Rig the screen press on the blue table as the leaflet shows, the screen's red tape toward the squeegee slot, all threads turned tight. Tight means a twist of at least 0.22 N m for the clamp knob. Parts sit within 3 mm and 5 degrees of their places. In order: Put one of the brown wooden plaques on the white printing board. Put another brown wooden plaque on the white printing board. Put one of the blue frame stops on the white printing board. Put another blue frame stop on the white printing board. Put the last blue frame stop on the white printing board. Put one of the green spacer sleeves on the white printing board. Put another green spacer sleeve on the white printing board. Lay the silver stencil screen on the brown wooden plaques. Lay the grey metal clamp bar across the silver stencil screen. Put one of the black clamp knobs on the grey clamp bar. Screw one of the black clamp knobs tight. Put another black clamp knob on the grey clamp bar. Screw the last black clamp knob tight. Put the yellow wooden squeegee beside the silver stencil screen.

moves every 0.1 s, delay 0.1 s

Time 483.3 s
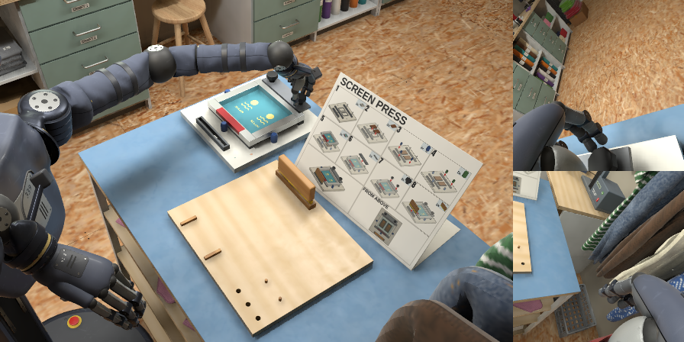C547 R441685354500600500599500484096t515488623i521606624m504606625r487607622l472604602e395668286 L534747556500600500444500417040t515481624i524426625m506426625r491460565l479461559e438702533

hold
hold
Lt500494500i500505500m501506500
L500500500500502500500t500497500i500503500m501502500
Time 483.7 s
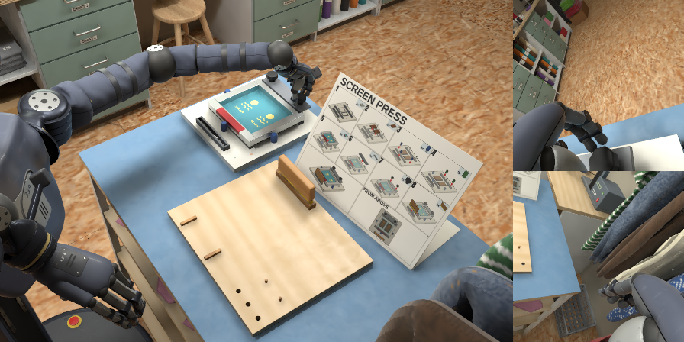C547 R440685354500600500599500484096t515488623i521606624m504606625r487607622l472604602e395668286 L534747556500600500444500417040t515481624i524426625m506426625r491460566l479461560e439702533

L500500500500506500500t500493499m500503499r499500499l500500499
L499500500500512500500t500497500i500503500m500503500r499500500l501500500
L499500500500527500500t500499500i500505500m500505500
L499500501500541500500t500501500m500499500
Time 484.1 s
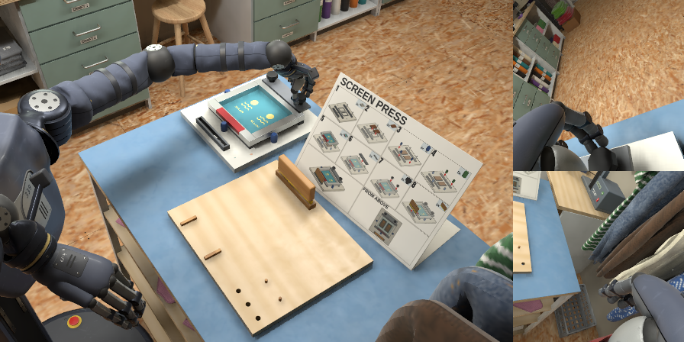C547 R440685354500600500599500484096t515488623i521606624m504606625r487607622l472604602e395668286 L534747556500600500436500423032t515476624i524429625m506430625r490460566l479461559e437702535

L500500501499544500500t499497500i500501500m500501500
L500500500499542500500t500490498i499503499m500504499r500500498l500500499e496497503
L500500499500540499500t501483496i499506498m500508498r500500497l500500497
L500499500500539499500t501482495i499508498m500508497
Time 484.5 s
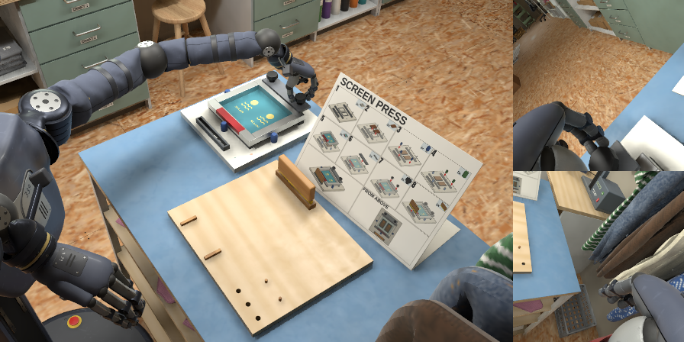C547 R440685354500600500599500484096t515488623i521606624m504606625r487607622l472604602e395668286 L534747556499600500402499481030t516476624i524431626m506431625r490460565l479461559e432702538

L500499500500536500500t500482495i499509498m500509497r500500497l501500497
L501499500500522499500r500500497l501499498
L501499499500508499500l501499498
Lm499507497r500500497l500500498
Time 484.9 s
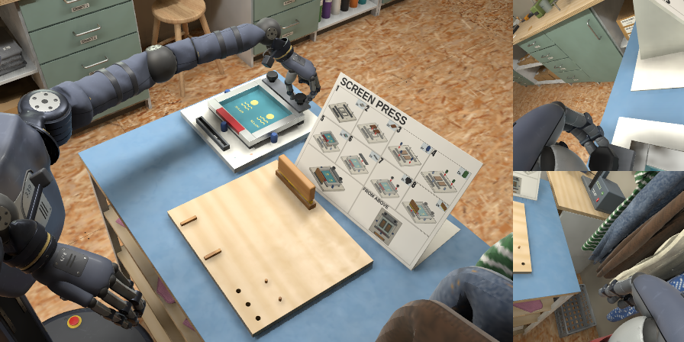C547 R441685354500600500599500484096t515488623i521606624m504606625r487607622l472604602e395668286 L534747557500600500402500521028t517475624i524432625m506432625r490460562l479461556e439702533

Ll500500498
Lt499489498i499505499m500505499
L500499500500498500500t500496500i500502500m501502500r500500501l501500500
L500500500500495500500t500501500i500499500m501499500l500500501
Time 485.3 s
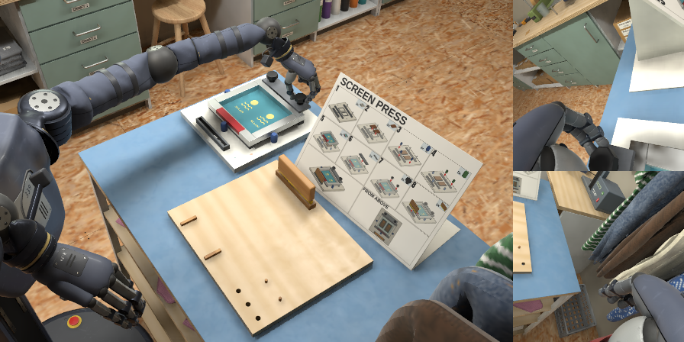C547 R440684354500600500599500484096t515488623i521606624m504606625r487607622l472604602e395668286 L534747556500600500403500523029t516475624i523432625m506432625r490460559l479460553e439702533

L500500500500488500500t500502500i500498500m500498500
L500500500500480500500t501503500i500496500m500496500l500500501
L500500500500471500500t501503500i500495500m500496500
L499500500500465500500t500503500m500496500r500500502l501500502
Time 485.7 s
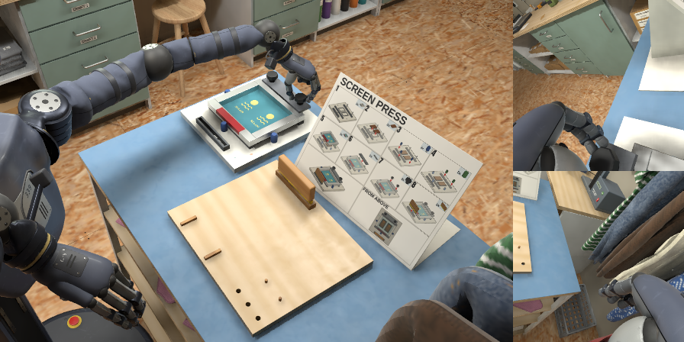C547 R440685354500600500599500484096t515488623i521606624m504606625r487607622l472604602e395668286 L534747556500600500400500499035t516479625i524429626m507429626r490460561l478460555e433702537

L500500499500460500500l500500503
L500500499500457500500r500500502
L501500500500456500500t499500500r500500502
L501500500500456500500r500500502l500500502
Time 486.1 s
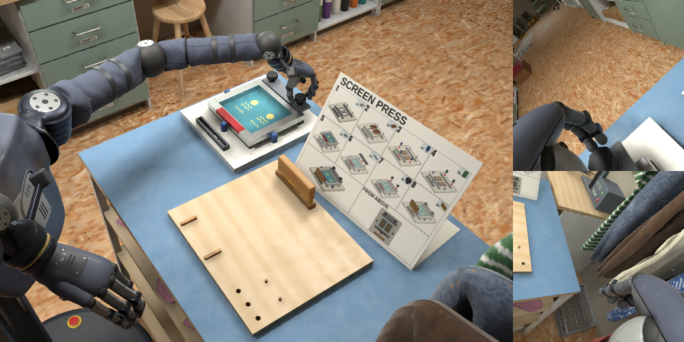C547 R440685354500600500599500484096t515488623i521606624m504606625r487607622l472604602e395668286 L534747556500600500418500443041t516481625i524426626m506426626r490460563l478460557e434702537

L500499500500468500500r500500502
Lr500500502
Ll501501501
L499500500
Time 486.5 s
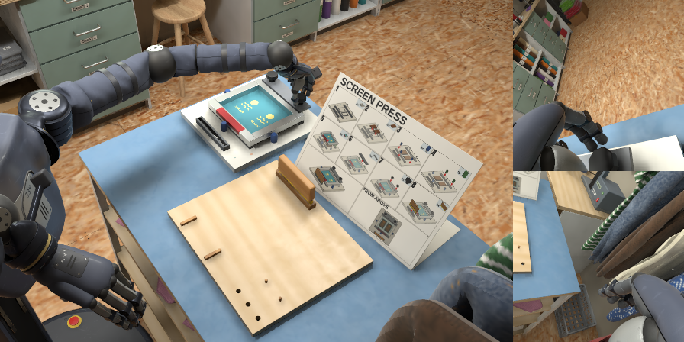C547 R441685354500600500599500484096t515488623i521606624m504606625r487607622l472604602e395668286 L534747556501600500444500417040t515481625i524426626m506426626r490460565l478460559e438702533

Lt500497500i500502500m500502500
Lt500494500i500511500m500506500
L500500499500501500500
L500500500500505500500t500494500i500506500m500506500
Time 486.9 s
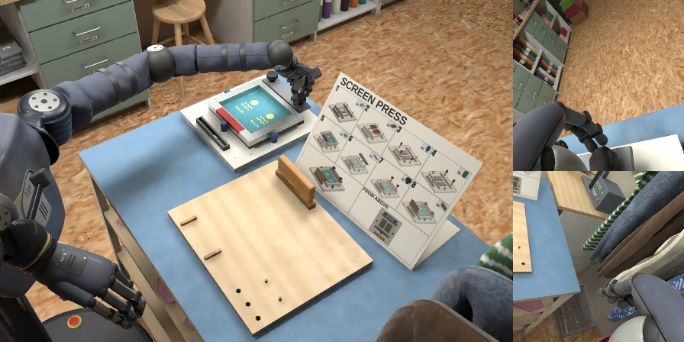C547 R440685354500600500599500484096t515488623i521606624m504606625r487607622l472604602e395668286 L534747556500600500443500418033t515478625i524431626m506429626r490460566l479461560e438702533

L500500500500510500500t500498499m500502499e495497505
L500500500500522500500t500491498i499506498m500504498r500499499l500500499
L499501500500537500500t500486497i499508498m500505498r500500497l501500497
L499500500500544500500t500485497i499508498m500506498
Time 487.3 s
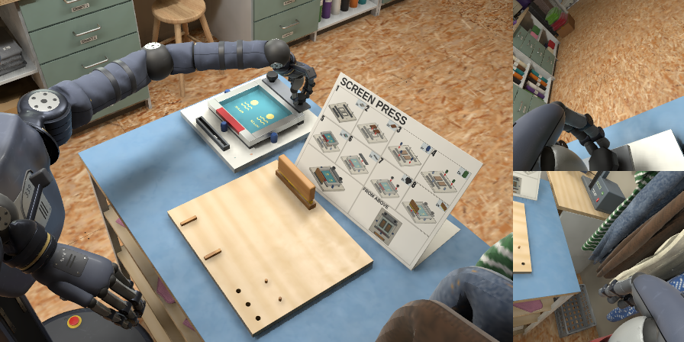C547 R440685354500600500599500484096t515488623i521606624m504606625r487607622l472604602e395668286 L534747556500600500425500434030t516477625i524433626m506431625r490460565l479461559e433702537

L499499500500543500500t501484496i499509498m500507498r500500497
L500500500500541500500t501483495i498511497m499508497r500500497l501500497
L500500500499539500500
L500499500499537500500t500483495r500500497
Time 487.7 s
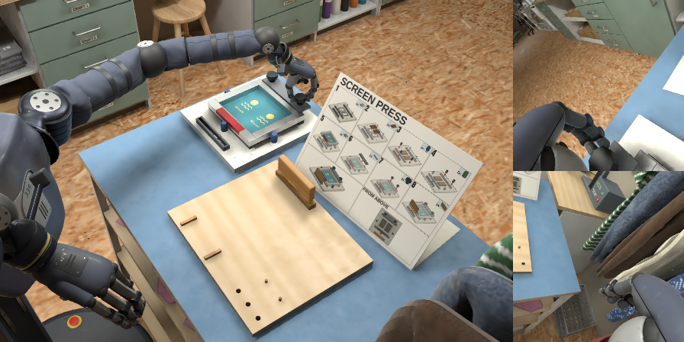C547 R440685354500600500599500484096t515488623i521606624m504606625r487607622l472604602e395668286 L534747556499600501401499484029t516476624i524433626m506432625r490460562l479461556e432702538

L500499500500527499500m500507498r500500497l500500498
hold
hold
Lt499483496i499509497m500506498r500499498l500499498
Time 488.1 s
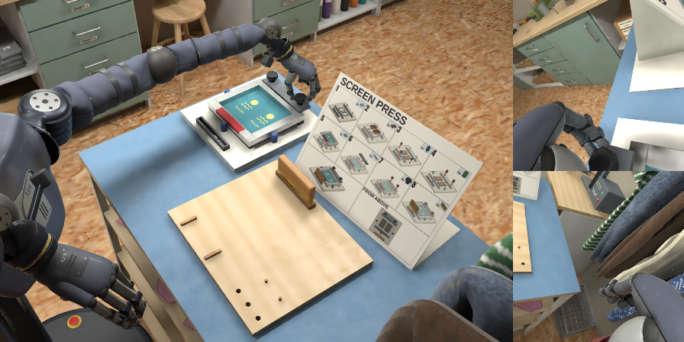C547 R441685354500600500599500484096t515488623i521606624m504606625r487607622l472604602e395668286 L534747556500600500402500522028t516476624i523433626m506432625r491461559l479461553e439702533

Lt499488497i500507498m501504499
L500499500500501500500
L500499500500500500500t499492498i499505499m500503499
L500499500500498500500t500498500i499501500m499501500r500500501l500500501
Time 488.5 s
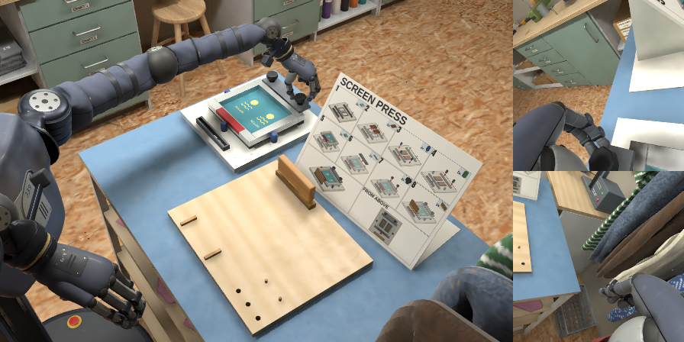C547 R440685354500600500599500484096t515488623i521606624m504606625r487607622l472604602e395668286 L534747556500600500403500523029t516476624i524433625m507432625r491460557l479460552e439702532

L499500500500494500500t500501500i499499500m499499500
L499500500500486500500t500502500i500497500m500498500
L500500501500478500500t501503500i500496500m500496500e482497513
L500500501500470500500t501504500i500493500m500495500r500500501l500501501
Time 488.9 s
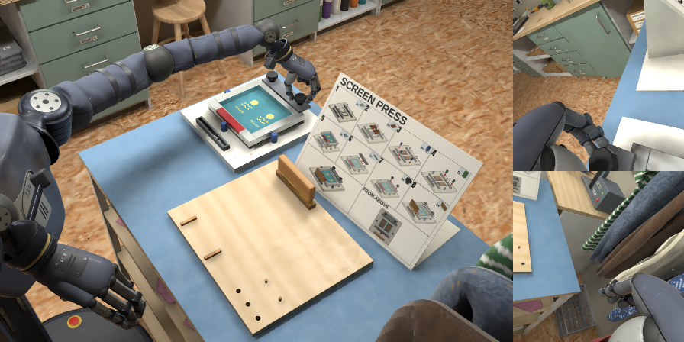C547 R440685354500600500599500484096t515488623i521606624m504606625r487607622l472604602e395668286 L534747556500600500400500503034t515479624i524430626m506430625r491460558l479460553e434702537

L499500500500464500500t500502500i500495500r500500503l500500502
L500500498500459500500r500500504l500500502
L501500499500457500500l500500504
L501500499500456500500
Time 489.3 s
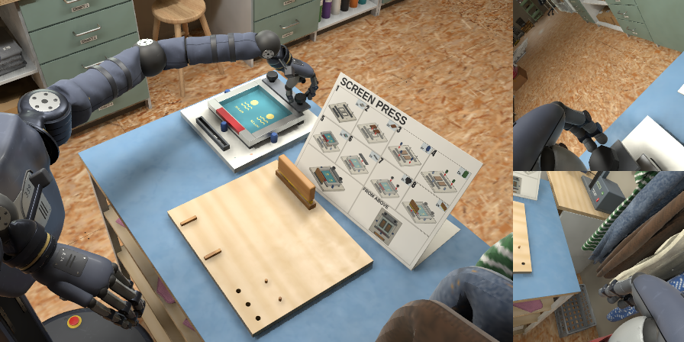C547 R440685354500600500599500484096t515488623i521606624m504606625r487607622l472604602e395668286 L534747556500600500411500454041t516481624i524425626m506426626r491460561l478460555e432701539

L500500500500457500500m501500500r499500502l500500503
L500499500500472500500
L500499499500489500500r500500502l500500502
Lr500500502
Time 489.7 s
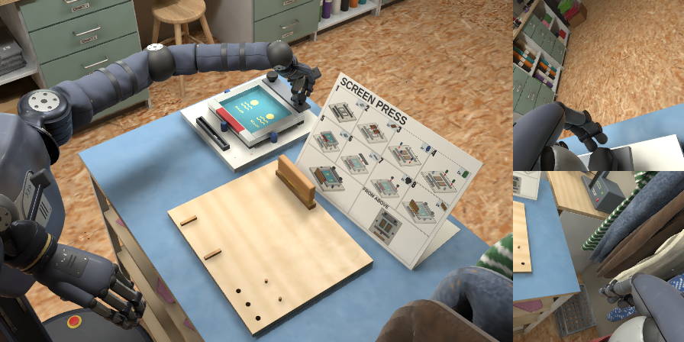C547 R441685354500600500599500484096t515488623i521606624m504606625r487607622l472604602e395668286 L534747556501600500443501418041t516481624i524425626m507426626r490460563l478460558e438701534

Lr500500502
Lr500500502l501500501
hold
Lt499492500i500509500m500506500
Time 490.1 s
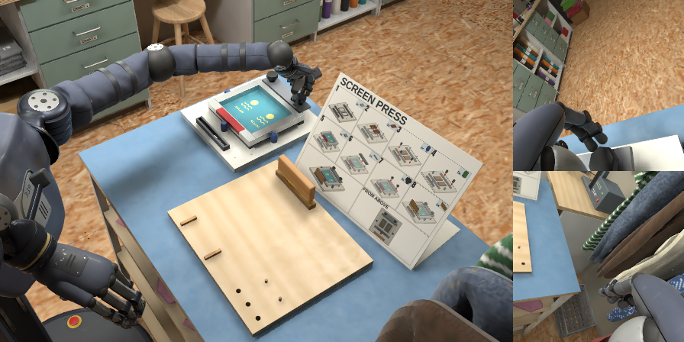C547 R440685354500600500599500484096t515488623i521606624m504606625r487607622l472604602e395668286 L534747556500600500444500417041t516481624i524425626m507426626r490460566l479461560e438701533

L500500500500501500500t499489500i500511500
L500500500500504500500t500493500i500507500m500506500
L500500501500508500500t500499500m500501500
L500500501500518500500t501494498i499505498m500504498r500500499l500500499
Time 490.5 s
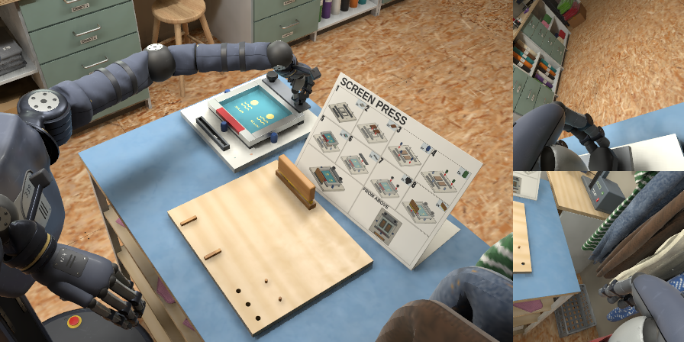C547 R440685354500600500599500484096t515488623i521606624m504606625r487607622l472604602e395668286 L534747556500600500441500419030t515476625i524431626m507430626r490460566l479461560e438701534

L500501500500533500500t500486496i499508497m499506497r500500497l500500497
L499500500500543500500t501481495i499510497m499508497
L499499500500543500500r500500497e489497508
L500499500500540500500t500483496m500507498r500500497l501499498
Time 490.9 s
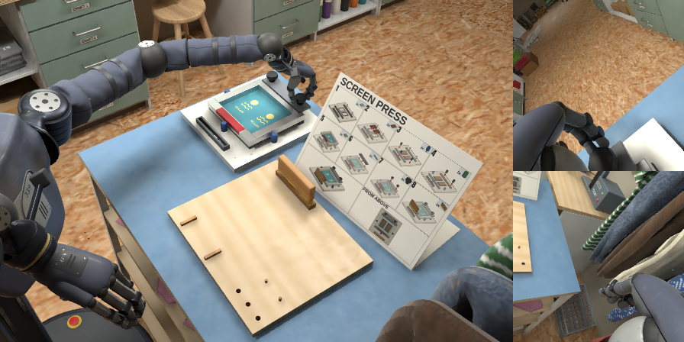C547 R440685354500600500599500484096t515488623i521606624m504606625r487607622l472604602e395668286 L534747556500600500409500458028t516475624i524432625m506432625r490460563l479461557e432702538

L500499501499538500500l501499498
L500499501499538500500r500500497l501499498
L500499500500532499500r500500497l500500498
L500499500500518499500
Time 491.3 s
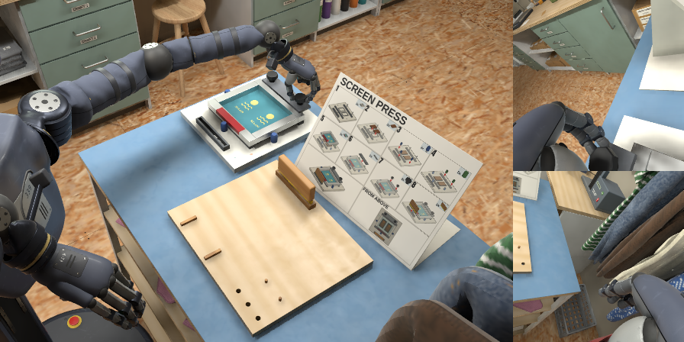C547 R440685354500600500599500484096t515488623i521606624m504606625r487607622l472604602e395668286 L534747556499600500401499513028t516475624i524433625m506432625r490460560l479460555e436702536

Lt499483495r500499497l500500498
hold
Ll500499498
L500499500500499500500t499490498i499506499m500504499l500500499
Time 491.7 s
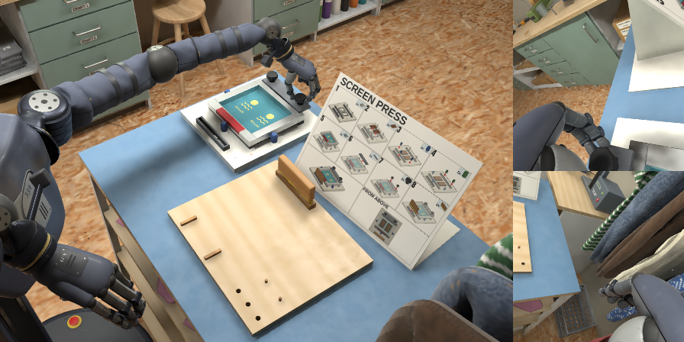C547 R440685354500600500599500484096t515488623i521606624m504606625r487607622l472604602e395668286 L534747556500600500403500523028t516475624i524432625m506432625r491459557l479459552e439702533

L500499500500497500500t500498500i500501500m500501500r500500501l500500501
L500500500500493500500t500501500i500499500m500499500
L500500500500486500500t500502500i500497500m500497500
L499500500500477500500t500503500i500496500m500496500
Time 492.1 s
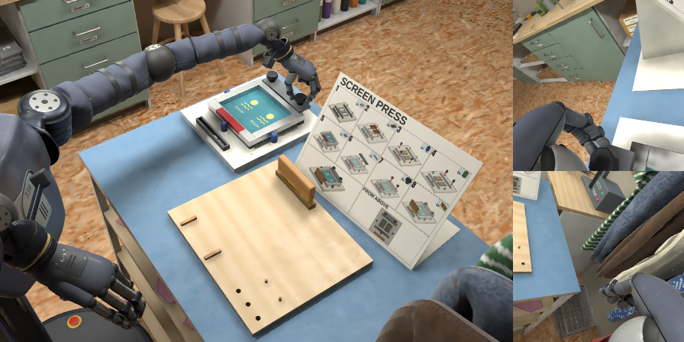C547 R440685354500600500599500484096t515488623i521606624m504606625r487607622l472604602e395668286 L534747556500600500401500515031t515478625i525432626m506431625r491459558l478459553e438702534

L500500500500469500500t501504500i500494500m500495500r500501501l500501501
L500500499500463500500t500503500r500500503l500500502
L500500499500459500500i499497500r500500504l500500503
L500500499500457500500r500500503l500500503
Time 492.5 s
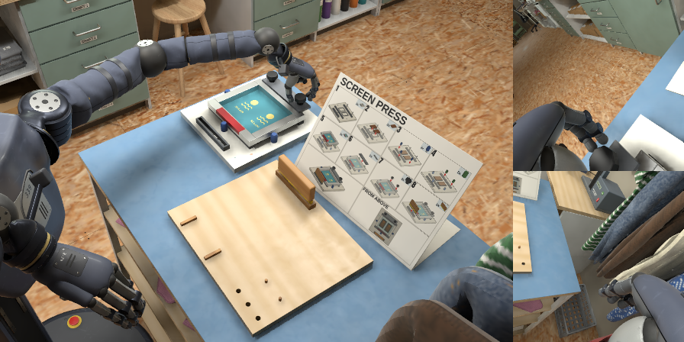C547 R440685354500600500599500484096t515488623i521606624m504606625r487607622l472604602e395668286 L534747557499600500409500460041t516481625i524425626m506426625r491460561l478460555e432701539

L501500499500456500500t499500500e515495489
L501500500500459500500r499500502l500500502
L500499501500474500500
L500500499500490500500r500500502
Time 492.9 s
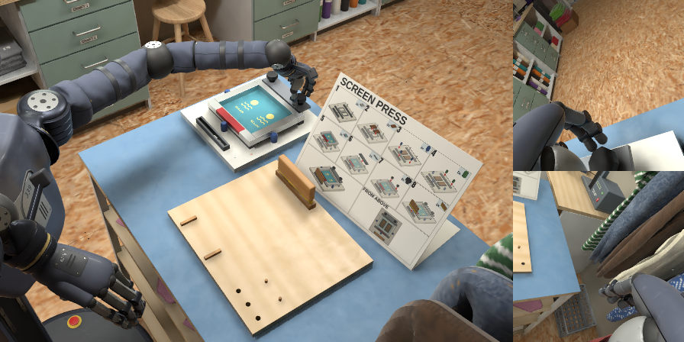C547 R440685354500600500599500484096t515488623i521606624m504606625r487607622l472604602e395668286 L534747556500600500441500420041t515481625i524425626m506425625r490460563l478460557e437700535

L499500500r500500502l500500501
Lr500500502
hold
Lr500500501l501501501
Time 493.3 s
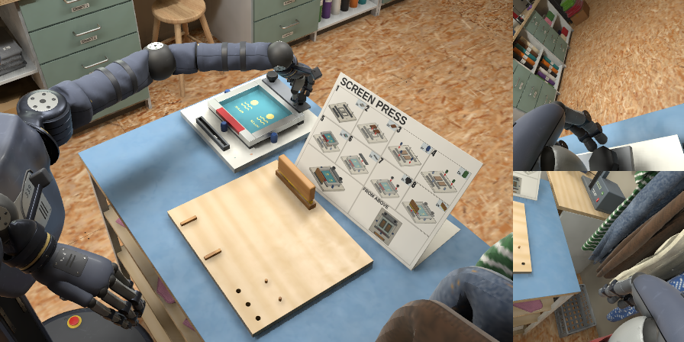C547 R440684354500600500599500484096t515488623i521606624m504606625r487607622l472604602e395668286 L534747556500600500444500417041t515481625i524425626m506425625r490460565l478460559e438700533

Lt500491500i500509500m500508500
L500500500500502500500t500497500i500502500m500501500
L500500500500505500500t501491499i500505499m500504499r500500499l500500499
L500500500500508500500t500500499i500506500m500505500r499500500l500501500
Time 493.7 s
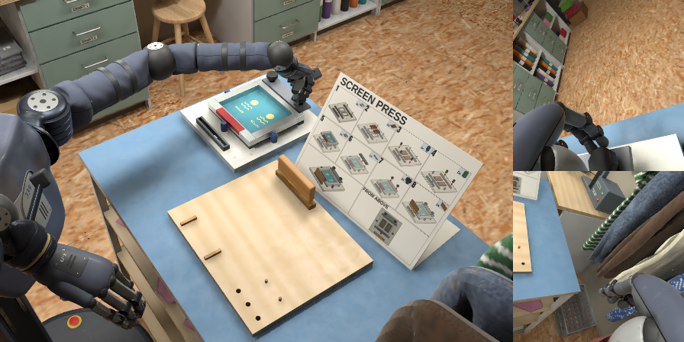C547 R440685354500600500599500484096t515488623i521606624m504606625r487607622l472604602e395668286 L534747556500600500442500418033t515477625i524429626m506429625r490460566l479461560e438700534

L500500501500519500500i500505500m500505500r500500501
L500500501499535500500t500498500i500500499m500499500r500500501l500500501
L499500500499543500500t500489498i499501499m500501499r500500498l500499499
L499499500500542500500t500482496i499504498m500504498r500500497l501500497
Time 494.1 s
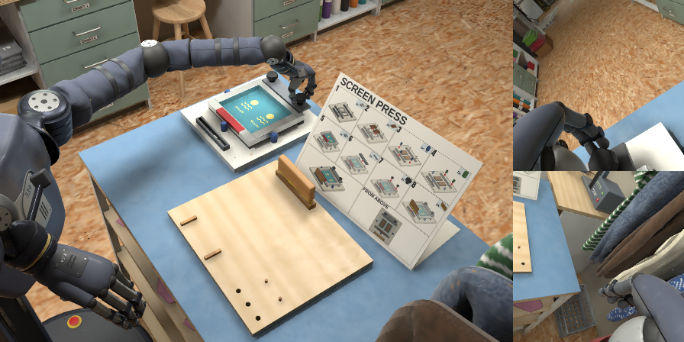C547 R440685354500600500599500484096t515488623i521606624m504606625r487607622l472604602e395668286 L534748556499600500412499452031t516476624i524431625m506430625r490460566l478461560e432701538

L500499500500540499500t500482496i499507499m500507498r500500497l501499497
L501499500500539499500i499509498r500500497
L501499500500538499500r500500497l501499497
L501499500500531499500r500500497
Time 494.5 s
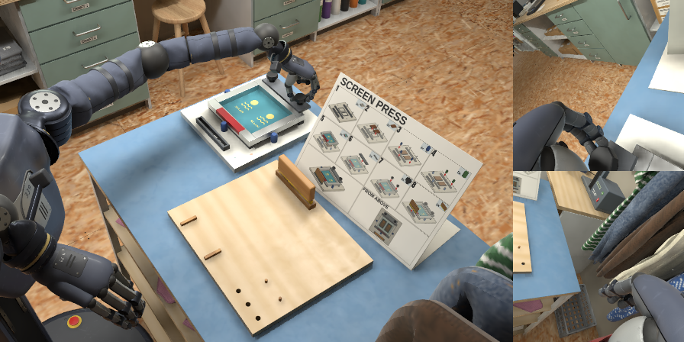C547 R440685354500600500599500484096t515488623i521606624m504606625r487607622l472604602e395668286 L534747556500600500400499508029t517475624i523431625m506431625r490460562l479460556e435702536

L501499500499516499500t499483495r500500497l500500498
Lr500499497l500500498
L501499499500501500500
Lr500499497l500499498
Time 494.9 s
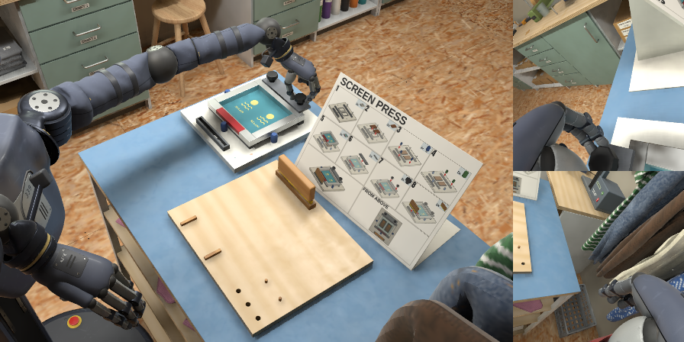C547 R440685354500600500599500484096t515488623i521606624m504606625r487607622l472604602e395668286 L534747557500600500403500523028t517475624i523431625m506431625r490460559l479460554e439702533

hold
L501499500500499500500t499491498i500504499m500504499r500500499l500500499
L500499500500497500500t500499500i500501500m500501500r500500501l500501501
L500499500500492500500t500501500i500499500m500499500
L500499500500484500500t500502500i500497500m500497500
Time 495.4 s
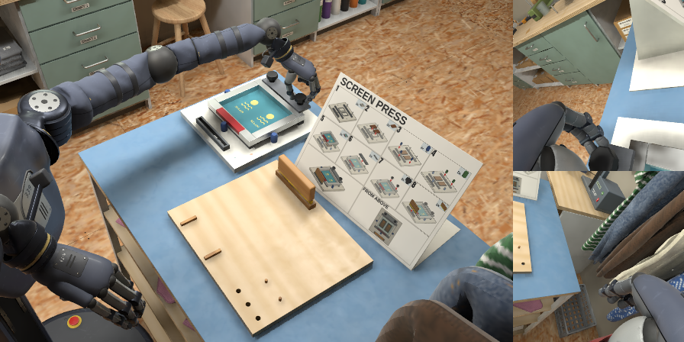C547 R440685354500600500599500484096t515488623i521606624m504606625r487607622l472604602e395668286 L534747556500600500402500520030t516476624i524431625m506431625r490459558l478460552e438702534

L500500500500476500500t500503500i500496500m500496500
L500500499500468500500t501503500i500496500m500496500e484496511
L500500499500463500500
L500500499499460500500t500502500r500500502l500500502
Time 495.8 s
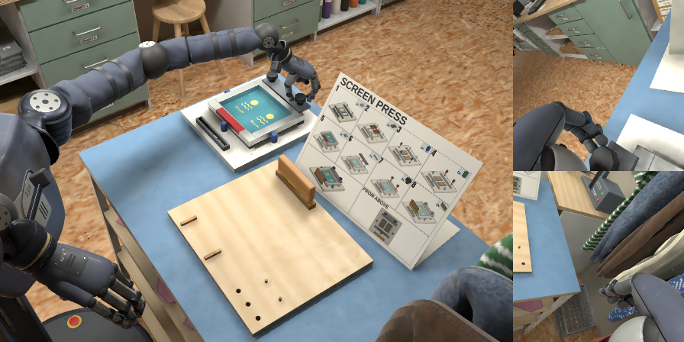C547 R440684354500600500599500484096t515488623i521606624m504606625r487607622l472604602e395668286 L534747557499600501401500487037t516479625i524427625m506427625r490459558l478460553e432702538

L500500499499459499500t499501500m500499500l500500503
L501500499500457499500r500499504l500500503
L501500500500459500500r500500504l500500503e523498484
L501499500500474501500
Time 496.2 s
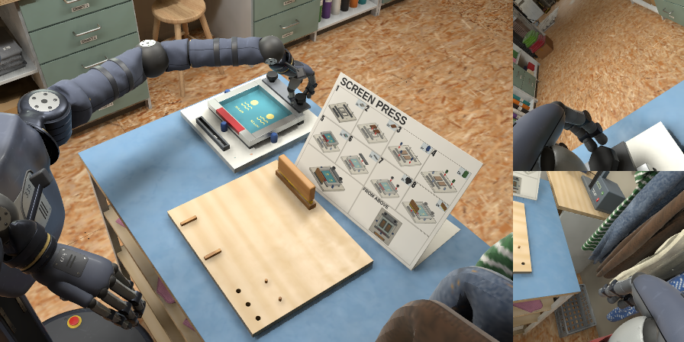C547 R440685354500600500599500484096t515488623i521606624m504606625r487607622l472604602e395668286 L534747556501600500426500432040t516481625i524426625m506426625r490459561l478460556e434701537

L500499499500490501500
Lr500500502l501500501
Lt499500500l501500501
Lr500500502
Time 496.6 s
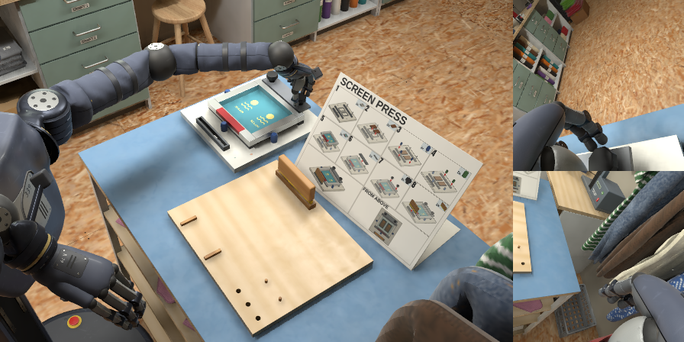C547 R440685354500600500599500484096t515488623i521606624m504606625r487607622l472604602e395668286 L534747556500600500444500417040t516481625i524426625m506425625r490459564l478460558e439700533

Lr500501501l500501501
L500500500500501500500t500491500i500508500m500509500l500501501
L500500500500502500500t500497500i500501500m500502500
L499500500500504500500t501491499i500504500m500504499r500500499l500500499
